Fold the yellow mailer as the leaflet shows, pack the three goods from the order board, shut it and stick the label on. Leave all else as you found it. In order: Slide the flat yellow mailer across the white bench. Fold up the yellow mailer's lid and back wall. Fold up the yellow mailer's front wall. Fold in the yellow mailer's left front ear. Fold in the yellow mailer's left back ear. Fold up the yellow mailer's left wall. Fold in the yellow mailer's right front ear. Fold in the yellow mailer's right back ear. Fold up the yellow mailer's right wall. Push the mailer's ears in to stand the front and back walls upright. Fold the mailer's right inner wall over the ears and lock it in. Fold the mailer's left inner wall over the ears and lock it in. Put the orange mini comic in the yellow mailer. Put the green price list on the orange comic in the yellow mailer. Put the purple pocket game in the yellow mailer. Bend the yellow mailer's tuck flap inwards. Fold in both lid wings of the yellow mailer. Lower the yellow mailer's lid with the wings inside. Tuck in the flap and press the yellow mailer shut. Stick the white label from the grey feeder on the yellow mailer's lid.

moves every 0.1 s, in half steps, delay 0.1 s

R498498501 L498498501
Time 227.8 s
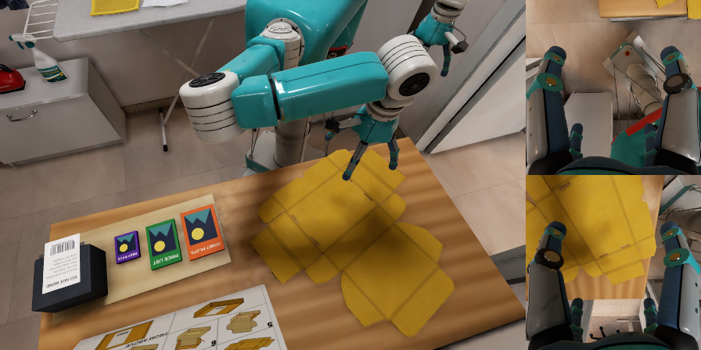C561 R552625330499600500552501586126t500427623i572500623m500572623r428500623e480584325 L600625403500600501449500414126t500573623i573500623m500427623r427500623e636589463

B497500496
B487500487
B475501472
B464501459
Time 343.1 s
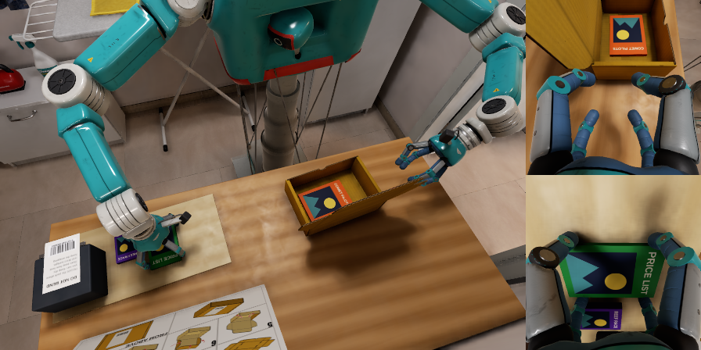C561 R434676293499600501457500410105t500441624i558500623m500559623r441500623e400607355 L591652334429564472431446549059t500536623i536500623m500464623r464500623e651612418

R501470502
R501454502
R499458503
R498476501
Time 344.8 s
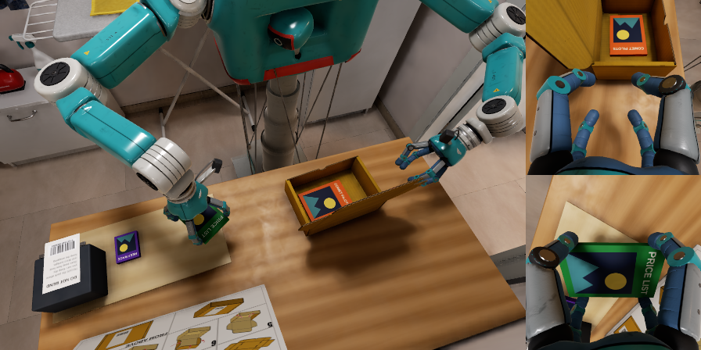C561 R466650303507600499510498401105t500441624i558500623m500559623r442500623e405600349 L591652334429564472431446549059t500536623i536500623m500464623r464500623e651612418

R598486535497458492500i475501500m503475500r523501500e553522470
R596488533496458495500t501511501i475501500m503475500r523501500
R595492531496460495500t501511501i475501500m504475500r523501500
R596494533498460494500t501511501i475501500m504475500r523501500
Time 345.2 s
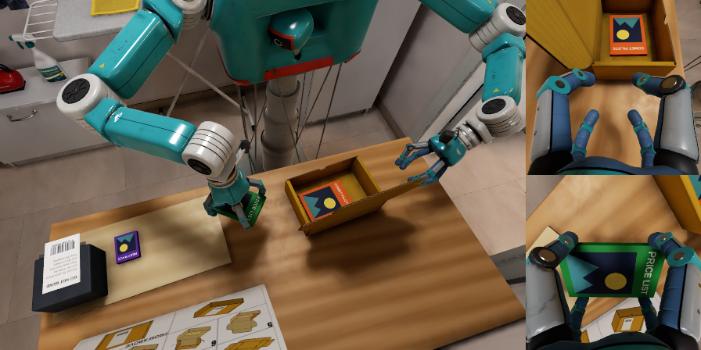C561 R487648310512599500540495409105t500441624i558500623m500559623r442500623e416604343 L591652334429565472431446549059t500536623i536500623m500464623r464500623e651613418

R593496532498460494500t501511501i475501500m504475500r523501500
R591498531498460494500t501511501i475501500m504475500r523501500
R588500530498462494500t501511501i475501500m504475500r523501500
R585502528498464494500t501511501i475501500m504475500r523501500
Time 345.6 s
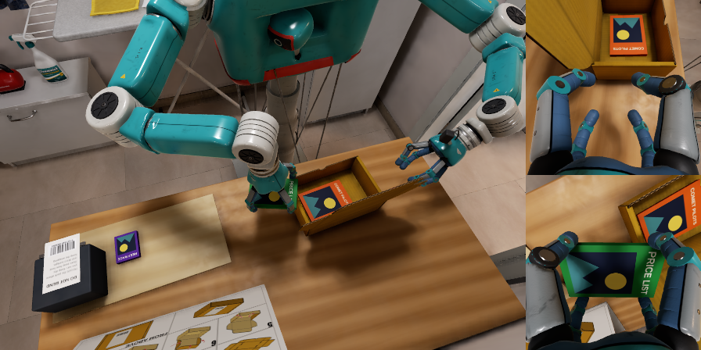C561 R507648317516599503565492425105t500441624i558500623m500559623r442500623e431606337 L591652334429565472431446549059t500536623i536500623m500464623r464500623e651613418

R581504528496466495500t501511501i475501500m504475500r522501500
R578508526496468495500t501511501i474501500m504475500r522501500
R572516524498468494500t501511501i474501500m504475500r522501500
R565524523498470494500t501511501i474501500m504475500r522501500
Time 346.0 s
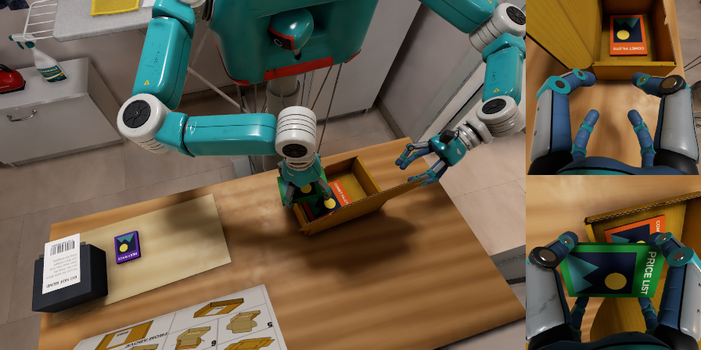C561 R526649322518598505582488444105t500441624i558500623m500559623r442500623e445608335 L591652334429565472431446549059t500536623i536500623m500464623r464500623e651613418

R546522516499476496500t501511501i474501499m504475500r522501500
R522510508t501511501i474501499m504475500r522501500
R503500503t501511501m505474500
Rt501511501m505474500
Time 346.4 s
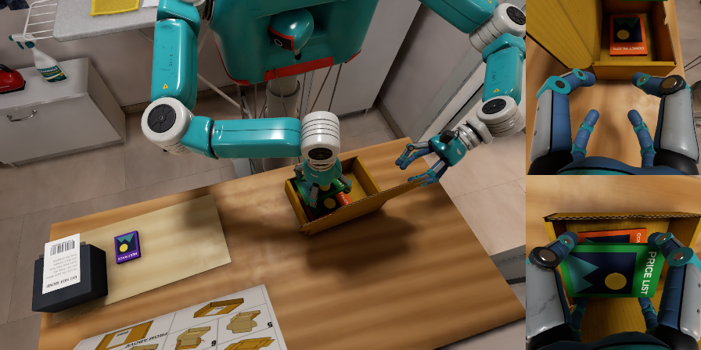C561 R536654325519598508590486459105t500441624i558500623m500559623r442500623e454610335 L591652334429564472431446549059t500536623i536500623m500464623r464500623e651613418

Rt501511501m505474500
R511508501t501511501m505475500
R533528497t501511501m505475500
R537544498t501511501m505474500
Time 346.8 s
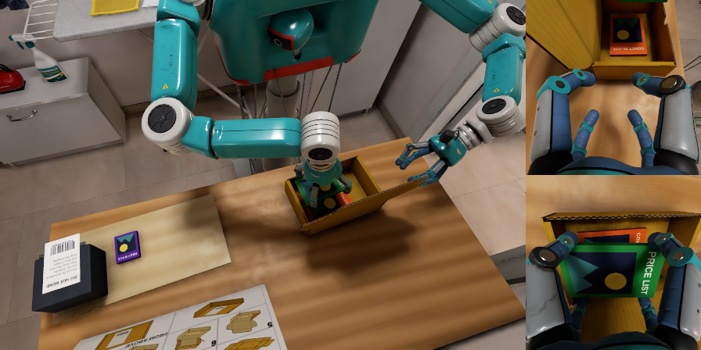C561 R536655325519598508590485459105t500441624i558500623m500559623r442500623e455610335 L591652334429564472431446549059t500536623i536500623m500464623r464500623e651613418

R523550499t501511501m505474500
R504550501t501511501m505474500r521501501e506532513
R499552503t501511501m505474500
R499544503t501511501m505474500
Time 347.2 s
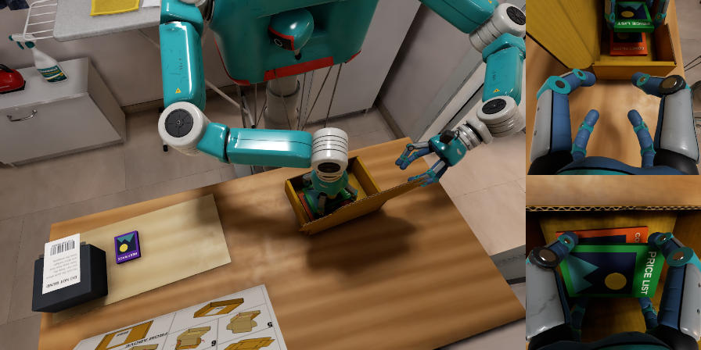C561 R541666325519598508590486459104t500441624i558500623m500559623r442500623e460615337 L591652334429564472431446549059t500536623i536500623m500464623r464500623e651612418

R501530502t501511500i474501499m505474499r521501500
R500514500t501511501m505474500r521501500
R498512501t501511501m505474499
Rt501506501i487500501m503487501r510500501
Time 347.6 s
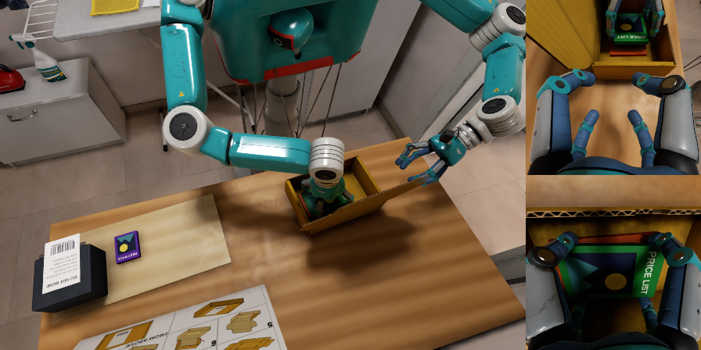C561 R542672325519598507590486459105t500441624i558500623m500559623r442500623e461618338 L591652334429564471431446549059t500536623i536500623m500464623r464500623e651612418

R498510501t500500501i500500501m500500501r500500501
Rt500499500i501500500m500502500r498500500
Rt500498500i502500500m500502500r497500501
Rt500497500i503500500m500503500r496500501
